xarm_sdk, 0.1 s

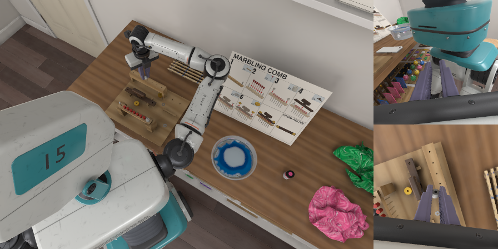R 503 -314 135, 11 5 -99, 4 -100 -5, 14. L 234 114 94, -70 -67 -25, -69 72 1, 17. Base. Camera -125 -171 993, 34 -20 -92, -51 -86 0
right.set_servo_cartesian([503.1, -314.4, 135.5, -177.2, -6.7, 1.7])
right.set_gripper_position(96)
left.set_servo_cartesian([234.2, 114.1, 94.1, 178.6, -75.4, -134.9])
left.set_gripper_position(116)
base.move(0.0, 0.0, 0.0)

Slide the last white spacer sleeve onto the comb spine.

right.set_servo_cartesian([491.8, -281.8, 139.4, -187.5, -8.1, -16.5])
right.set_gripper_position(65)
left.set_servo_cartesian([234.2, 114.3, 94.1, 178.5, -75.4, -134.8])
